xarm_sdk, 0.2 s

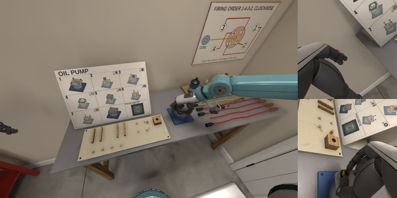R 447 -258 61, 0 -1 -100, 63 78 -1, 8, tips 17 30 106, 18 64 108, 6 43 74. L 399 410 150, 0 0 -100, -100 0 0, 96, tips 15 12 123, 21 -106 124, 4 -106 125. Base. Head -14 44. Camera 170 -20 479, 69 -18 -70, -25 -97 0
right.set_servo_cartesian([446.7, -258.4, 61.0, -179.6, 0.2, 141.1])
right.set_gripper_position(74)
right.move_thumb(17.4, 30.2, 106.1)
right.move_index(17.9, 63.9, 107.8)
right.move_middle(6.1, 43.2, 74.1)
left.set_servo_cartesian([398.6, 409.9, 149.9, 180.0, -0.1, -89.9])
left.set_gripper_position(850)
left.move_thumb(15.2, 12.0, 123.1)
left.move_index(21.2, -105.7, 124.2)
left.move_middle(4.1, -106.2, 125.3)
base.move(0.0, 0.0, 0.0)
head.move(-14.2, 44.4)

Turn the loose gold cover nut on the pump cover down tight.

right.set_servo_cartesian([446.6, -256.6, 61.1, -179.5, 0.2, 159.9])
right.set_gripper_position(76)
right.move_thumb(17.7, 30.0, 106.2)
right.move_index(17.5, 63.9, 107.8)
right.move_middle(6.1, 43.3, 74.4)
left.set_servo_cartesian([398.2, 409.6, 150.6, 180.0, 0.0, -89.9])
base.move(0.1, 0.0, 0.0)
